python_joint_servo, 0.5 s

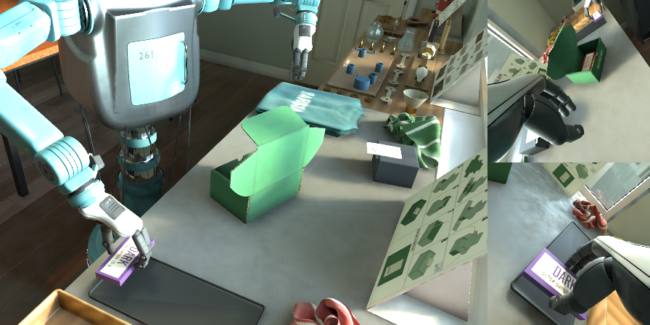R joints 95 62 -112 77 103 -29 -14, 578 -408 62, 2 -1 -100, 93 37 2, 51, tips 15 12 124, 21 77 125, 4 78 125. L joints 83 82 -67 123 96 -62 -5, 419 292 224, -1 0 -100, -71 71 0, 26, tips 15 -26 124, 21 -67 125, 4 -68 125. Torso joints 314. Base. Camera 1117 -706 688, -55 63 -55, 72 69 8
right.servo_j([1.652, 1.083, -1.959, 1.343, 1.803, -0.499, -0.246])
right.gripper.move(0.051)
right.move_thumb(0.015, 0.012, 0.124)
right.move_index(0.021, 0.077, 0.125)
right.move_middle(0.004, 0.078, 0.125)
left.servo_j([1.444, 1.437, -1.173, 2.154, 1.682, -1.075, -0.079])
left.gripper.move(0.026)
left.move_thumb(0.015, -0.026, 0.124)
left.move_index(0.021, -0.067, 0.125)
left.move_middle(0.004, -0.068, 0.125)
torso.move(0.314)
base.move(0.000, 0.000, 0.000)

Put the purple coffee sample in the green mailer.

right.servo_j([1.800, 1.145, -1.990, 1.893, 0.886, -0.705, 0.944])
right.gripper.move(0.036)
right.move_thumb(0.015, 0.020, 0.124)
right.move_index(0.021, 0.073, 0.125)
right.move_middle(0.004, 0.076, 0.125)
left.servo_j([1.447, 1.438, -1.170, 2.155, 1.685, -1.078, -0.079])
torso.move(0.313)
